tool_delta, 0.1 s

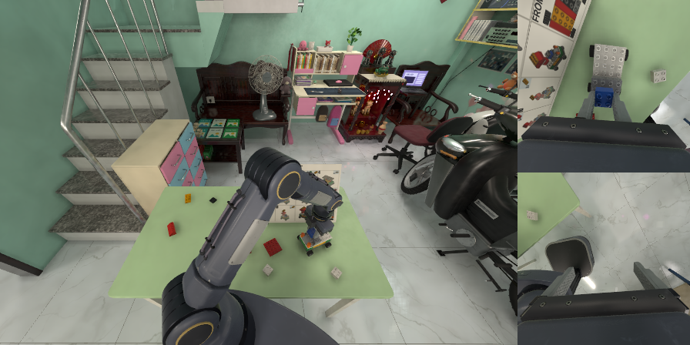R 503 493 -34, 0 100 1, 87 1 -50, 110. L 227 673 367, -1 100 0, 40 0 -92, 31. Base. Camera 1506, 0 68 74, 100 0 0

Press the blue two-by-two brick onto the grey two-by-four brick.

R500500500500500500500 L510505508500501503489 B500500500
